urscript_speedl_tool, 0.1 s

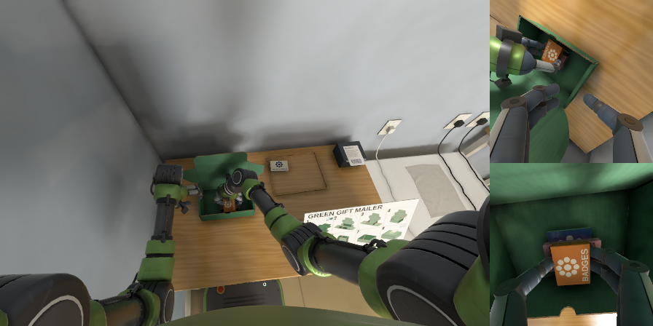R -71 974 370, 0 100 1, 99 0 11, 49, tips 0 -33 145, 12 33 146, -12 33 147. L -209 858 339, 36 91 22, -77 42 -48, 35, tips 0 27 146, 12 -26 147, -12 -25 147. Base. Camera 1023, 0 86 51, 100 0 0

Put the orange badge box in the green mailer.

speedl(in_tool([0.000, 0.000, 0.000, 0.00, 0.00, 0.00]), a=5) # right
rq_move(185) # right
set_thumb([0.000, -0.020, 0.003]) # right
set_index([0.000, 0.027, 0.004]) # right
set_middle([0.000, 0.023, 0.002]) # right
speedl(in_tool([0.000, 0.000, 0.000, 0.00, 0.00, 0.00]), a=5) # left
rq_move(184) # left
set_thumb([0.000, 0.000, 0.000]) # left
set_index([0.000, 0.000, 0.000]) # left
set_middle([0.000, 0.000, 0.000]) # left
set_base([0.000, 0.000, 0.00])
